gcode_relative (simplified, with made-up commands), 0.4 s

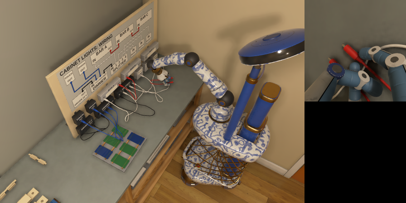R 524 -67 17, -37 -44 -82, 53 62 -57, 25, tips 0 29 102, 15 7 146, -15 7 146. Base. Camera -148 1131 1360, 38 -54 -76, -82 -57 0

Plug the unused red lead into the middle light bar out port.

G91 G1 X0.0 Y0.0 Z0.0 A0.0 B0.0 C0.0 S0.0
M100 (index) -17.2 -9.9 -10.0
M100 (middle) 16.9 -10.3 -10.6
